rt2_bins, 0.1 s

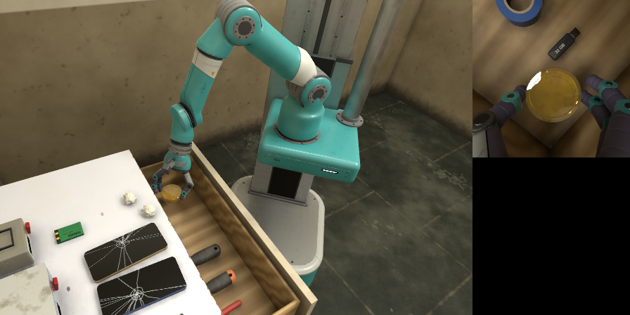R 339 -309 648, 37 -7 -93, -2 -100 7, 56, tips 0 -32 122, 10 43 123, -10 35 124. Camera 931 -46 1350, -74 -12 -66, -23 97 8

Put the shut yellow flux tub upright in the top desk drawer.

0 128 128 120 128 128 128 155 128 128 128 128 128 128 128 128 128
